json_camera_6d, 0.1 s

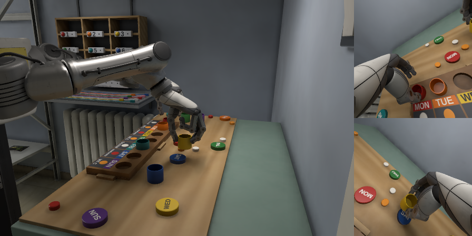R 25 57 770, 1 96 28, 99 2 -11, 35, tips 14 23 134, 26 75 135, 6 73 135, -11 44 65. L -26 -24 1028, 0 96 27, -100 -1 4, 51, tips 13 -17 134, 26 -84 136, 7 -85 136, -11 -43 70. Base. Camera 1208, 0 -96 -28
{"right": {"position": [0.025, 0.057, 0.770], "rotation": [0.111, -0.276, 0.955, 0.994, 0.025, -0.109], "gripper": 0.035, "thumb": [0.014, 0.023, 0.134], "index": [0.026, 0.075, 0.135], "middle": [0.006, 0.073, 0.135], "ring": [-0.011, 0.044, 0.065]}, "left": {"position": [-0.026, -0.024, 1.028], "rotation": [-0.040, 0.274, -0.961, -0.999, -0.015, 0.038], "gripper": 0.051, "thumb": [0.013, -0.017, 0.134], "index": [0.026, -0.084, 0.136], "middle": [0.007, -0.085, 0.136], "ring": [-0.011, -0.043, 0.070]}, "base": [0.000, 0.000, 0.000]}

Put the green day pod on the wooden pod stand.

{"right": {"position": [-0.001, 0.045, 0.812], "rotation": [0.092, -0.277, 0.957, 0.996, 0.028, -0.087], "gripper": 0.020, "thumb": [0.015, 0.034, 0.132], "index": [0.025, 0.067, 0.134], "middle": [0.006, 0.070, 0.134], "ring": [-0.011, 0.045, 0.062]}, "left": {"position": [-0.008, -0.031, 1.057], "rotation": [0.125, 0.279, -0.952, -0.992, 0.033, -0.121], "gripper": 0.052, "thumb": [0.013, -0.017, 0.135], "index": [0.026, -0.084, 0.136], "middle": [0.007, -0.085, 0.135], "ring": [-0.011, -0.043, 0.071]}, "base": [0.000, 0.000, 0.000]}
